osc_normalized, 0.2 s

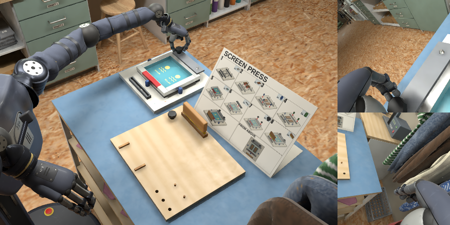R 361 -200 1199, 0 0 -100, 100 0 0, 96, tips 15 -12 123, 21 106 124, 4 106 125, -13 107 122, -28 104 102. L 505 761 947, 0 0 -100, -94 -35 0, 32, tips 16 -22 125, 24 -69 125, 6 -70 125, -10 -42 56, -22 -41 51. Base. Camera 659 -585 1933, -10 68 -72, 99 15 0

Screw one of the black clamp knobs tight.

[0.000, 0.000, 0.000, 0.000, 0.000, 0.000, -1.00, 0.000, 0.000, 0.000, 0.000, 0.000, 0.000, 0.000, 0.000, 0.000, 0.000, 0.000, 0.000, 0.000, 0.000, 0.000, -0.002, -0.001, 0.001, 0.001, 0.003, 0.454, 0.17, -0.003, 0.022, 0.001, 0.001, -0.019, 0.001, 0.000, -0.012, 0.000, 0.003, 0.009, 0.006, -0.001, 0.000, 0.006, 0.000, 0.000, 0.000]
